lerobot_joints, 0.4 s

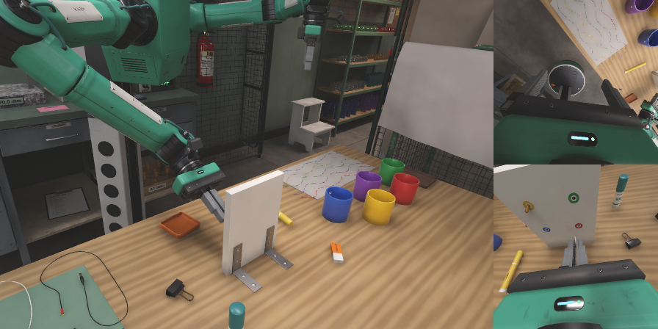R joints 40 93 -88 122 -12 -59 -58, 443 -591 97, 70 -49 -52, -57 -82 0, 4. L joints 99 11 -86 80 -82 98 -110, 610 -36 362, 0 0 -100, 0 -100 0, 110. Torso joints 756. Camera 544 -1176 507, -9 90 -43, 99 13 7
{"right_j1.pos": 40.2, "right_j2.pos": 92.7, "right_j3.pos": -88.2, "right_j4.pos": 121.8, "right_j5.pos": -11.5, "right_j6.pos": -59.3, "right_j7.pos": -58.2, "right_grip.pos": 4, "left_j1.pos": 99.2, "left_j2.pos": 10.6, "left_j3.pos": -85.6, "left_j4.pos": 79.6, "left_j5.pos": -82.2, "left_j6.pos": 97.5, "left_j7.pos": -110.1, "left_grip.pos": 100, "t1.pos": 755.7}

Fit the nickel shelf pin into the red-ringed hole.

{"right_j1.pos": 40.9, "right_j2.pos": 92.0, "right_j3.pos": -87.0, "right_j4.pos": 121.0, "right_j5.pos": -7.9, "right_j6.pos": -62.6, "right_j7.pos": -58.8, "right_grip.pos": 0, "left_j1.pos": 99.2, "left_j2.pos": 10.6, "left_j3.pos": -85.6, "left_j4.pos": 79.6, "left_j5.pos": -82.2, "left_j6.pos": 97.5, "left_j7.pos": -110.1, "left_grip.pos": 100, "t1.pos": 755.7}
